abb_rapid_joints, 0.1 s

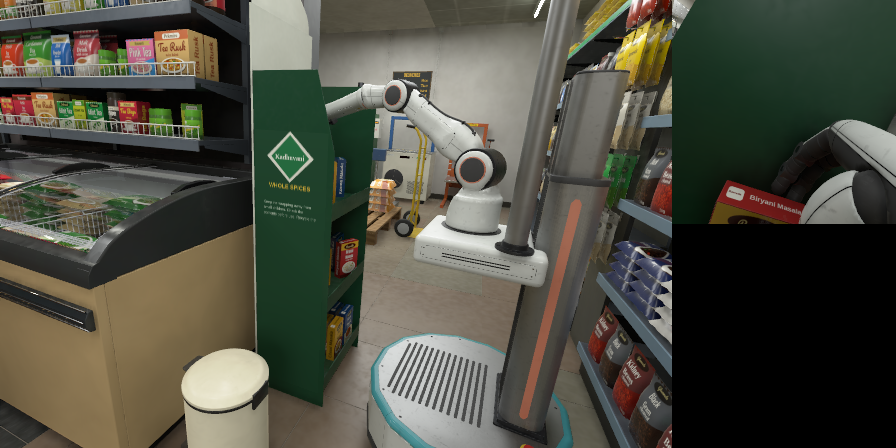R joints 15 49 57 17 120 -135, 689 48 955, -21 43 -88, 22 89 39, 52, tips 22 29 177, 33 104 178, 9 101 177, -14 57 94, -30 55 85. Torso joints 410. Camera -15 1073 1093, 43 -86 -28, -89 -46 5
MoveAbsJ [15.3,48.9,57.1,17.1,120.4,-134.7], vmax, fine, tool0;
g_MoveTo 52.3;
Set_thumb [21.7,29.0,176.6];
Set_index [33.4,104.0,177.9];
Set_middle [9.0,101.2,177.3];
Set_ring [-13.9,57.2,93.8];
Set_little [-30.3,55.4,84.8];
Set_torso [409.8];

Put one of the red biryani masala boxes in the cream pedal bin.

MoveAbsJ [15.0,49.3,57.9,17.2,119.3,-135.2], vmax, fine, tool0;
g_MoveTo 55.0;
Set_thumb [21.8,28.7,176.6];
Set_index [33.3,103.4,178.0];
Set_middle [9.0,105.8,178.3];
Set_ring [-14.0,57.0,94.4];
Set_little [-29.4,55.3,84.6];
